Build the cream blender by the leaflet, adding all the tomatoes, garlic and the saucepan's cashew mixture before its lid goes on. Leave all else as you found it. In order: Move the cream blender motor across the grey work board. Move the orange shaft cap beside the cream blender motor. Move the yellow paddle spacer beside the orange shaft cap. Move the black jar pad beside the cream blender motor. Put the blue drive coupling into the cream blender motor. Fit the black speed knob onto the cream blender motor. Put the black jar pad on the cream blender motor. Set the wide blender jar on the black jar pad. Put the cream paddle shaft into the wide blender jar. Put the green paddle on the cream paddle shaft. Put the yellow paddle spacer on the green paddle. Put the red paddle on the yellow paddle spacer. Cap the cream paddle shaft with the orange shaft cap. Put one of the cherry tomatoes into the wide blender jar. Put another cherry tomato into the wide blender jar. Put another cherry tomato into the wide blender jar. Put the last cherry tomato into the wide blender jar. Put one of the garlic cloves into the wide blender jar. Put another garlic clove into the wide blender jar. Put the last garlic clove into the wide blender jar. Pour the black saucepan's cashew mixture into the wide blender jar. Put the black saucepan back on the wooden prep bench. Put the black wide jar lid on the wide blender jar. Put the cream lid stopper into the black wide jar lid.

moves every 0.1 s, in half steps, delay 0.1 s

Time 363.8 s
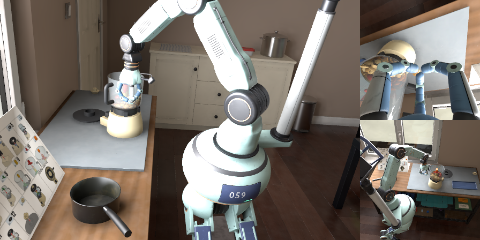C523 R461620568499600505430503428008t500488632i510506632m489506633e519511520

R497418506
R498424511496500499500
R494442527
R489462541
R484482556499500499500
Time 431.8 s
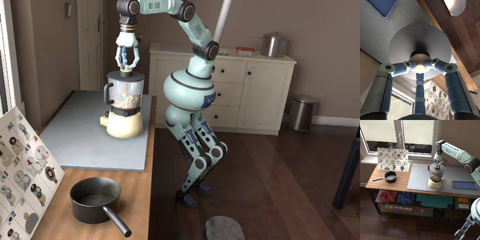C523 R453593602499600499537500407018t500483644i515509645m485509645e508533670

R500530497
R501530499
hold
R499526499
hold
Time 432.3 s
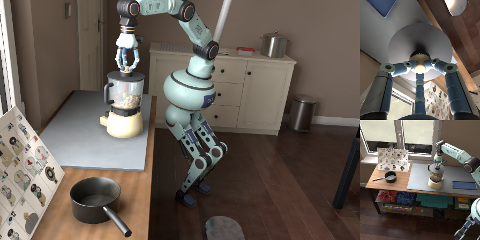C523 R453594602499600499537500407018t500483644i515509645m485508645e509533670

hold
hold
hold
hold
hold
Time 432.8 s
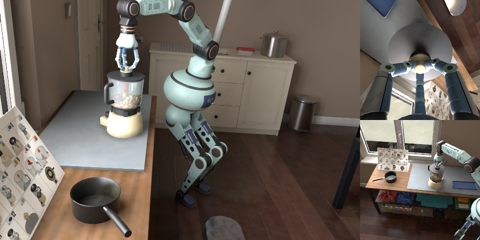C523 R453594602499600499537500407018t500483644i515509645m485508645e508533669

hold
hold
hold
hold
hold
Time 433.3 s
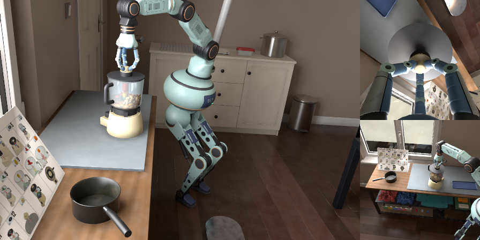C523 R453594602499600499537500407018t500483644i515509645m485508645e508533670

hold
hold
hold
hold
hold
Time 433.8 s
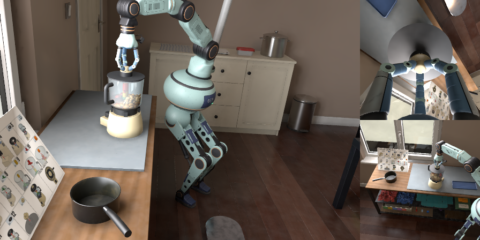C523 R453594602499600499537500407018t500483644i515509645m485508645e508533670

hold
R499518499t500521488i472483480m528484480
R499510499t500520489i473484481m527484481
R499506499t500519490i474485483m526485482
R500502500t500515493i480488488m520488488
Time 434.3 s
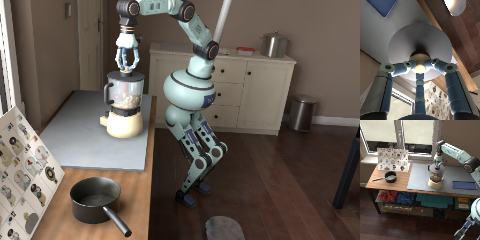C523 R453594602499600500537500407018t500483644i515509645m485508645e508534669

R500502500t500505498i492496497m507496497
Rt500499500i501500500m499500500
Rt500497500i502501500m498502500
Rt500496500i504502500m496502500
Rt500487500i511507500m488507500
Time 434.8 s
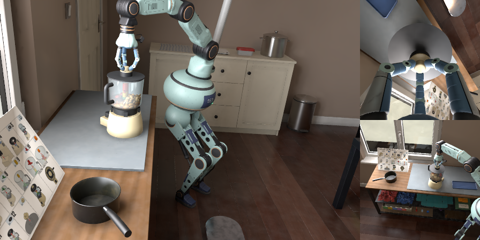C523 R453594602500600500537500407023t500481645i517510645m484509645e508534669

Rt500487501i513508501m488507501
Ri512507501m491505501
Rt500496501i509505501
Rt500499501i502501501
Ri498499500
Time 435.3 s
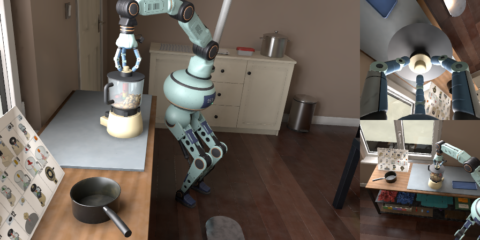C523 R453594602500600500537500407051t500467646i531518646m472516646e508534669

hold
R500496500
R500482500
R501468501
R509458511
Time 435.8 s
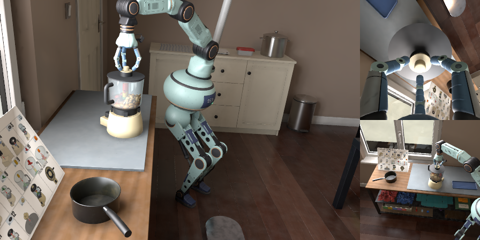C523 R453593602500600500537500407050t500467647i529517646m472516646e508534669

R518456525
R536466547
R551478566
R557482577
R560482580
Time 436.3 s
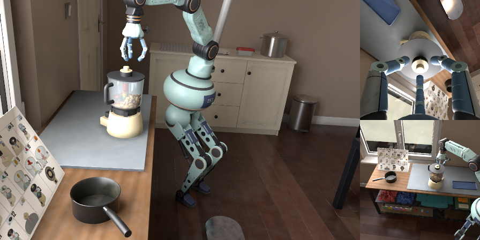C523 R460583612500600500537500407050t500467647i529517646m472516646e517520678

R557484574
R552486567
R537490551
R524494533
R510498515
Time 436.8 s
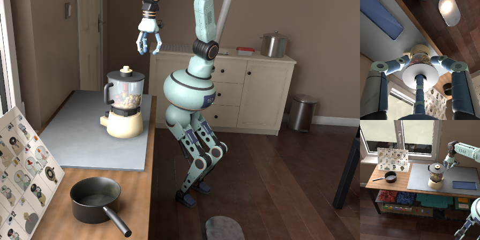C523 R474579630499600499537499407050t500467647i529517646m472516646e533505693

hold
hold
hold
hold
hold
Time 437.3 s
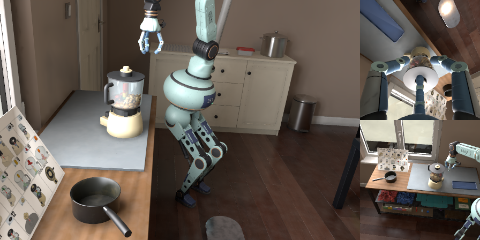C523 R475579632500600500537500407050t500467647i529517646m472516646e535505695

hold
hold
hold
hold
hold
